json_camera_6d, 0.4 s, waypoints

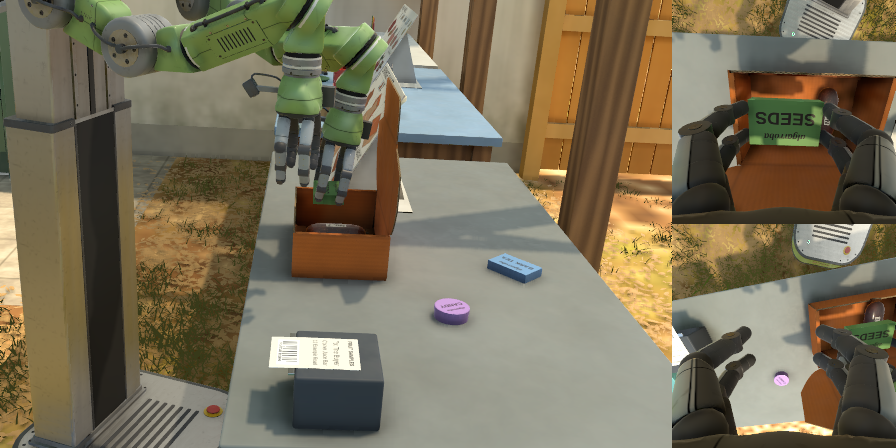R -61 -89 1224, -6 93 36, 12 -35 93, 71, tips 19 -44 147, 18 44 146, -18 44 146, -18 -44 147. L -13 -67 1402, -22 91 34, -4 -36 93, 80, tips 18 50 146, 18 -46 147, -18 -47 146, -18 49 147. Base. Camera 1384, 6 -93 -36
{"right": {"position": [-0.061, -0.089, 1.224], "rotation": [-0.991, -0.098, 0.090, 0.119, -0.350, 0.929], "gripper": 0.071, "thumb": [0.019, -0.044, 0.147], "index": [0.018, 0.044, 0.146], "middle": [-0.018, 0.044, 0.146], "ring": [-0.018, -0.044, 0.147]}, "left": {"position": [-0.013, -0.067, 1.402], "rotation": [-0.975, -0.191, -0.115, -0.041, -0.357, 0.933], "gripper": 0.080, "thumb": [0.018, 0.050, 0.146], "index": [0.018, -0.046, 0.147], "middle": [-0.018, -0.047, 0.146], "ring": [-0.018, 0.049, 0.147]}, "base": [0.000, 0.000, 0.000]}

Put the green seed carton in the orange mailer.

{"right": {"position": [-0.061, -0.089, 1.223], "rotation": [-0.991, -0.099, 0.090, 0.119, -0.350, 0.929], "gripper": 0.071, "thumb": [0.019, -0.043, 0.147], "index": [0.018, 0.044, 0.146], "middle": [-0.018, 0.044, 0.146], "ring": [-0.018, -0.044, 0.147]}, "left": {"position": [-0.019, -0.004, 1.427], "rotation": [-0.973, -0.202, -0.115, -0.035, -0.360, 0.932], "gripper": 0.065, "thumb": [0.018, 0.044, 0.146], "index": [0.018, -0.036, 0.146], "middle": [-0.018, -0.036, 0.147], "ring": [-0.018, 0.038, 0.147]}, "base": [0.000, 0.000, 0.000]}
